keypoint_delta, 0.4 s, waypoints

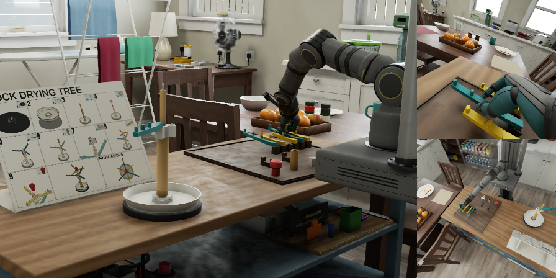R 274 447 2173, -29 89 35, 77 0 64, 1, tips 13 29 104, 16 48 106, 5 36 59. Base. Camera 495, 0 21 98, 100 -2 0

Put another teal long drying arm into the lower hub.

R500479501504502501496502495t501516494i501484493m500500496 B500499500
